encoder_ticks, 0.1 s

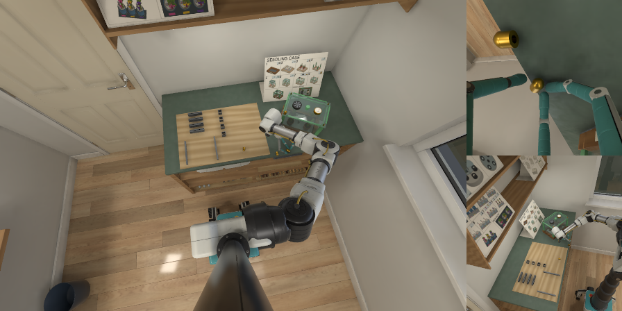R joints 57 47 -87 83 65 -103 83, 455 -463 15, -41 -44 -80, 73 -68 0, 23, tips 0 -36 199, 7 5 199, -7 4 200. Torso joints 503. Base. Camera 32 -19 1162, 35 -6 -93, -17 -99 0
2699,2584,1054,2990,2784,876,2992,23,0,-36,199,7,5,199,-7,4,200,503,0,0,2048

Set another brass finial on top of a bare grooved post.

2699,2585,1054,2990,2784,877,2992,19,0,-33,200,1,1,197,-2,1,197,503,0,0,2048
